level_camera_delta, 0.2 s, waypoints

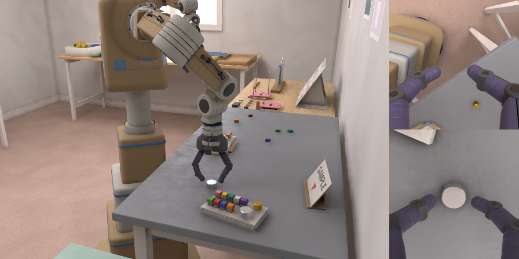R 49 507 962, 0 100 0, -97 0 23, 41, tips 0 -29 146, 0 29 146. L -17 316 1753, 0 100 1, 83 0 56, 32, tips 0 24 147, 0 -24 147. Base. Camera 1378, 0 34 94, 100 1 0

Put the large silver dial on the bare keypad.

R500510500500500499501t500500500i500500500 L500500500500500500501i500500500 B500500500
